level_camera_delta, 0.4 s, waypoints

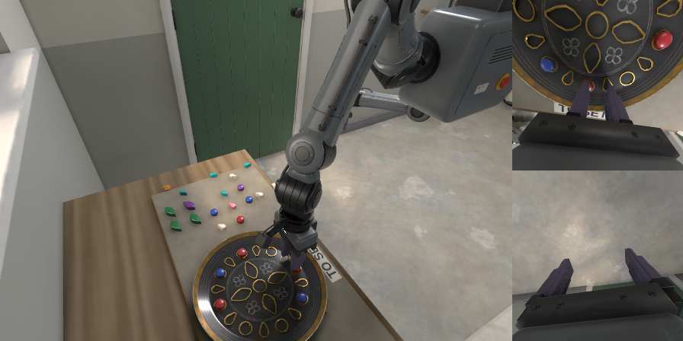R 419 833 1354, 0 100 0, -88 0 -47, 94. L 80 590 401, 1 100 0, -46 1 89, 30. Base. Camera 1410, 0 64 77, 100 1 0

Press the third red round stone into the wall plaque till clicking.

R501500501 L500498500501501500501 B500500500
